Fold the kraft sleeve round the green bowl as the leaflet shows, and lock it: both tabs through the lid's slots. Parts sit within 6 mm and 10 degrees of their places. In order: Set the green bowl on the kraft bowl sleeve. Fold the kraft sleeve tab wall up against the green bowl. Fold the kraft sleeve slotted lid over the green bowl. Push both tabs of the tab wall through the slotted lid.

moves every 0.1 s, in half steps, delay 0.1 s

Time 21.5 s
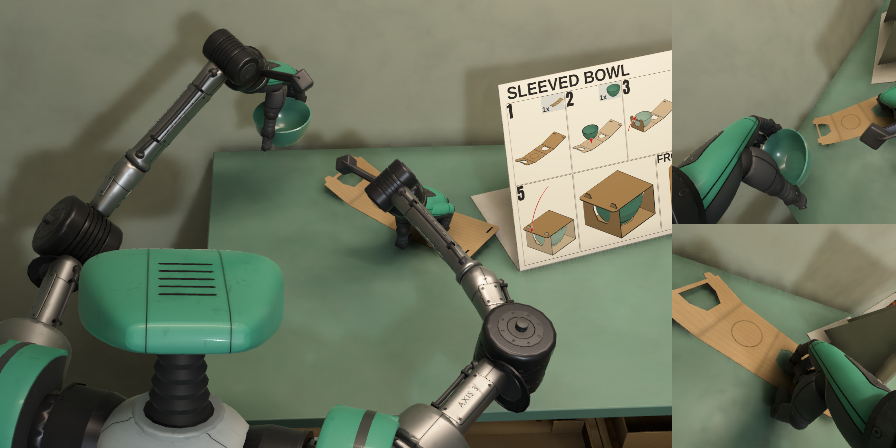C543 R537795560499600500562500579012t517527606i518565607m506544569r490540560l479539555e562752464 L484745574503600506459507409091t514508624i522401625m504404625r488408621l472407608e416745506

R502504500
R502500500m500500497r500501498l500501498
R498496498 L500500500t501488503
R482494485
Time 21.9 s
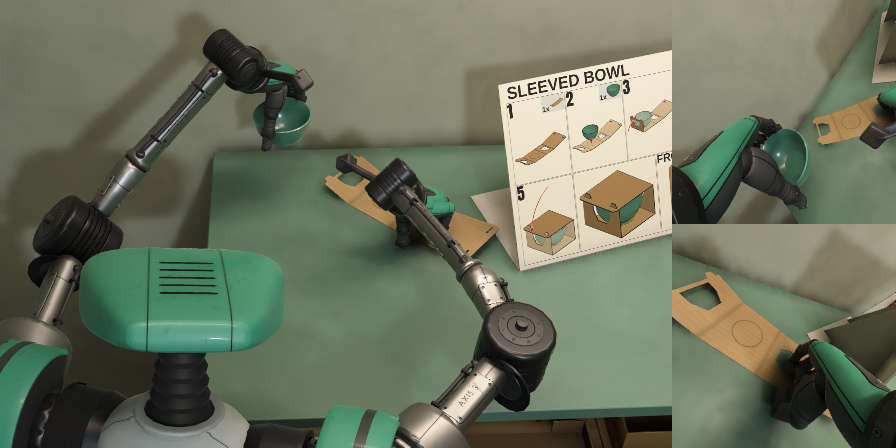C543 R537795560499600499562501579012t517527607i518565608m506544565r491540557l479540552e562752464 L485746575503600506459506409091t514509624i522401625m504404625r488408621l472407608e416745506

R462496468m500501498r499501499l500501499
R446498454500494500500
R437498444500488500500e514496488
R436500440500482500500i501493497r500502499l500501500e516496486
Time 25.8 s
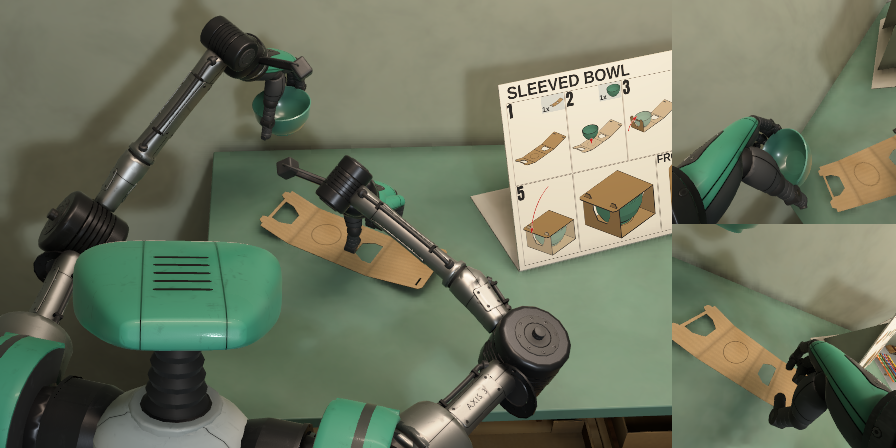C543 R515774540500600501546499589023t516520607i517573608m506544574r490541566l479539559e564749460 L484738574503600507458507409091t515508624i521401625m504404626r488408621l472407608e419740503

R500464502e471498492 L500462502e520454477
R500472502e469498491 L501474504e518458476
R500482502e467504487 L501484504e517464478
R502498500498500500500e471518492 L502498502500500500500e514484484
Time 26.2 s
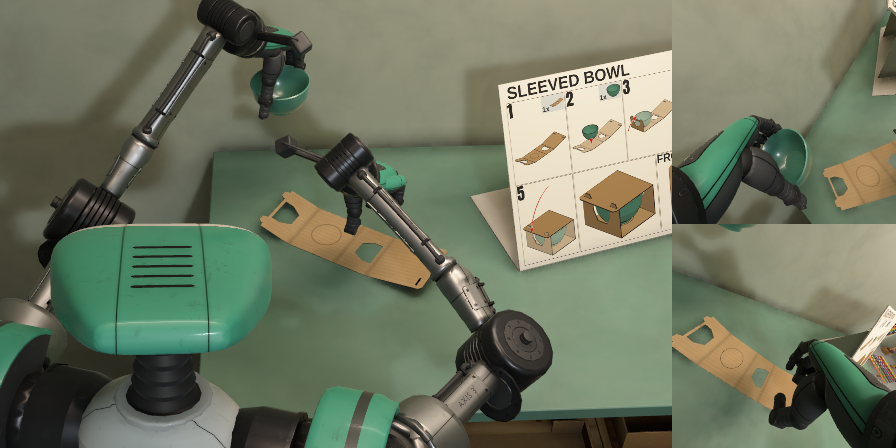C543 R515765540499600501546500589023t516520607i517573608m506544574r490541566l479539559e557749458 L484729574503600506459507409091t514508624i521401625m504404626r488408621l472407608e424729498

R500506500e482520499 Le509500495
Re495514503
L500496502500500500500
hold
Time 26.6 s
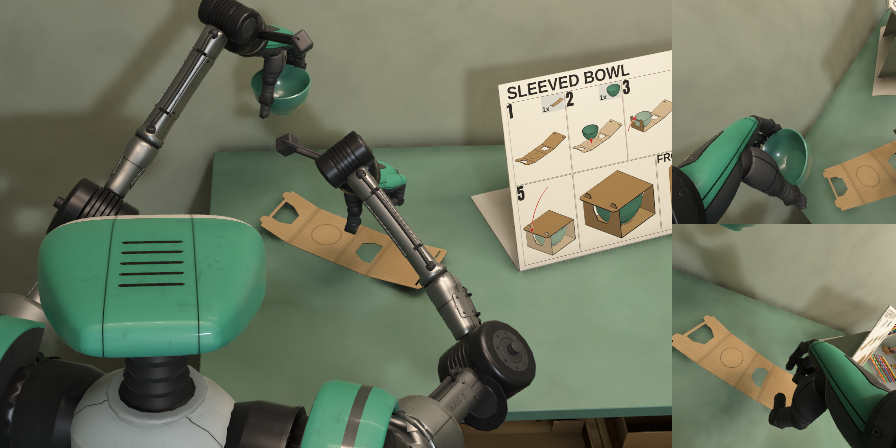C543 R515766540499600499546501589023t516520607i517573608m506544574r490541566l479539559e553752457 L485729575503600506458507409091t514508624i521401625m504404626r488408621l472407608e425728496

R503494494500496498500t500498500i500502500 L501494494
R516494486498478498500t498492504i498508504 L510512489t501487503
R531496478496456497500t498488511i498513512 L518536484
R542494474494440497500t499487515i499516516 L532560476500502502500
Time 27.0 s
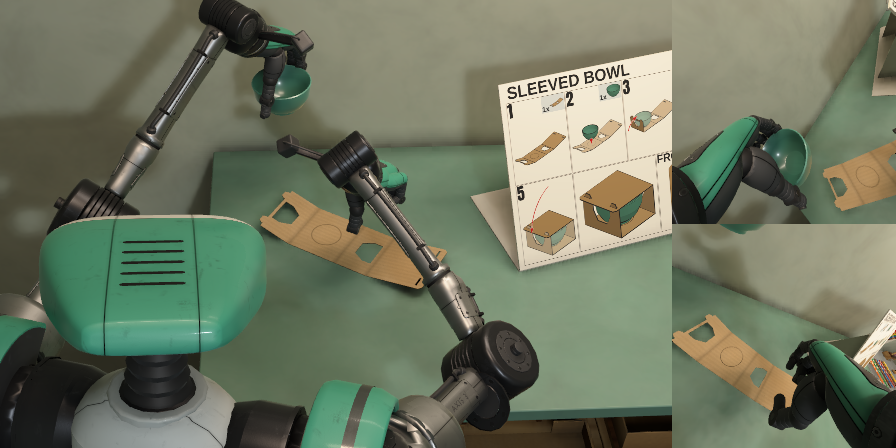C543 R516765539501600499539501592027t516518608i516576609m506544574r490541566l479539559e555752456 L485730574503600506459507409091t514508624i521401625m504404626r488408621l472407608e426729496

R545492470492434497500t500486513i500514512 L539572467
R547492468492434497500t501489507 L540578463500504500500
R545492468494432497500t502494502i500503501 L537580465
R545496468494432497500t500498500 L537582467500502500500
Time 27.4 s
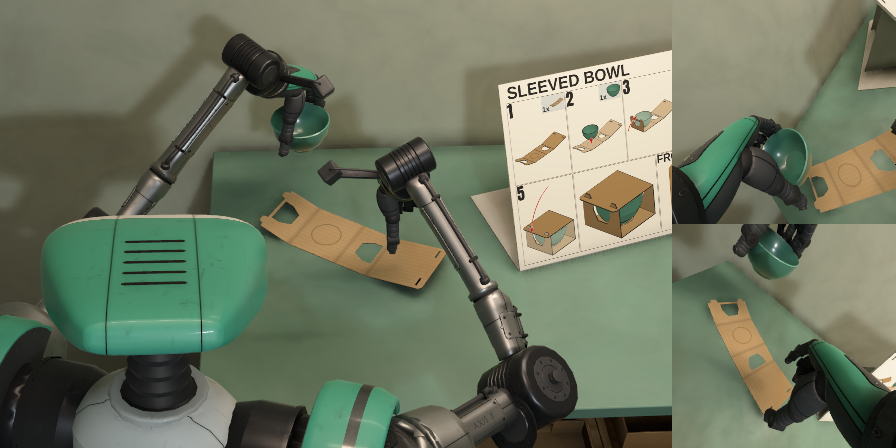C543 R526764533504600495493506600054t515500624i515595625m506544574r490541566l479539559e565752447 L493745568503600506457507410091t514509624i521401625m504404626r488408621l472407608e426742495

R547498468493434495500 L537582467500502500500
R545506470493434495500 L532582472500504500500t502487503
R538514473492436497500 L523576479
R525522483496456497500 L512556490
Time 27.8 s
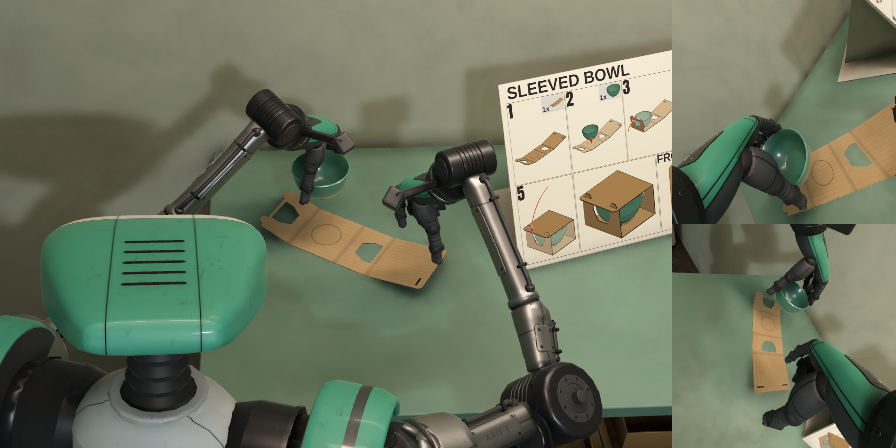C543 R536764526510599493446511584056t515498624i515596625m506544574r490541566l479539559e571751440 L501764561503600506455507411091t515509624i521401625m504404626r488408621l472407608e426755491

R511524494498480498500 L503532496
R502518498 L498514500
R498512498498498500500 L498506500
R498506498500498500500 L498502500
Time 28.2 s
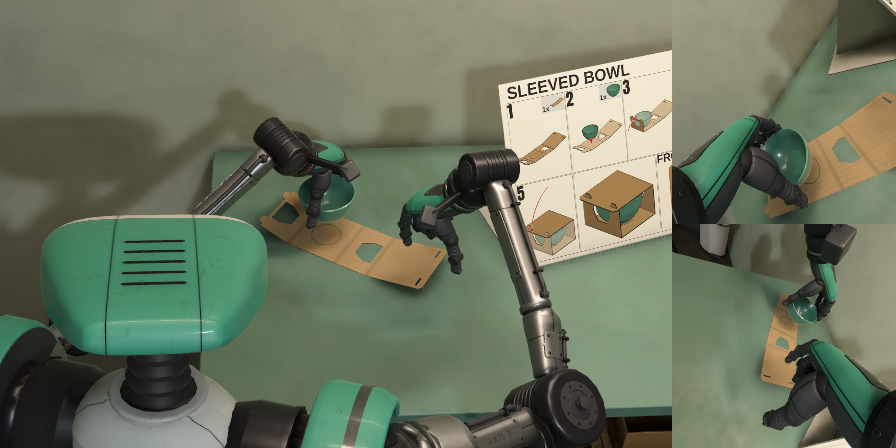C543 R540769524512599494430513570057t515498624i515596625m506544574r490541566l479539559e571752439 L502772560503600506455507411090t516508624i521401625m504404626r488408621l472407608e426760489

R500502500
R500500500
L500498498t499488503i500512502m500503500
hold
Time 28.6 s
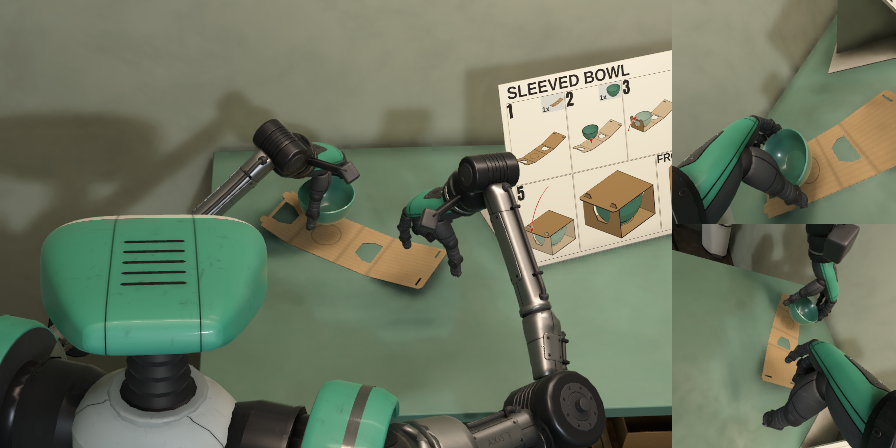C543 R539770524512599494429513570057t515498624i515596625m506544574r490541566l479539559e571752439 L502773560503600506455507411090t516508624i521401625m504404626r488408621l472407608e425760489

hold
L500498500
hold
Ri500501500m500500501
Rt500497500i502503500m499501512r500500503l500499501
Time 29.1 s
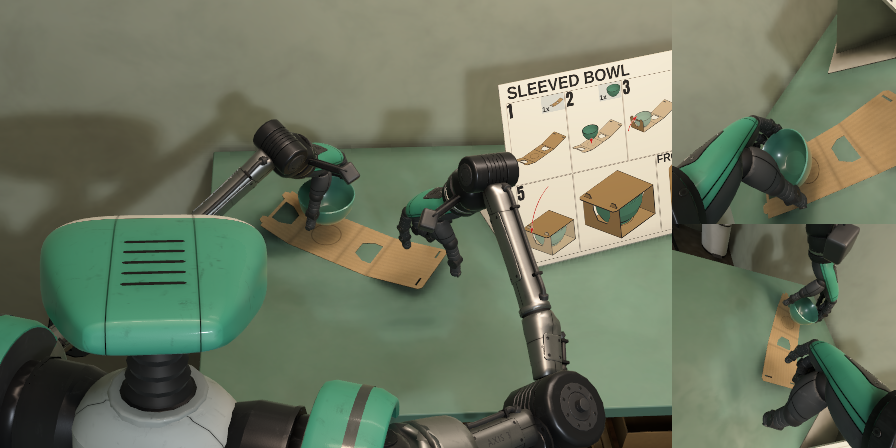C543 R539770524512599494430513570057t515498624i515596625m506544574r490541566l479539559e571752439 L502773560503600506455507411091t515508624i522402625m504404626r488408621l472407608e426760489

Rt500494500i504507500m498511533r499501525l501497514
Rt500491499i505507500m498539547r496527551l499509538
Rt500493499i504506499m498559537r497555551l493542547
Rm500551517r498559529l491562529
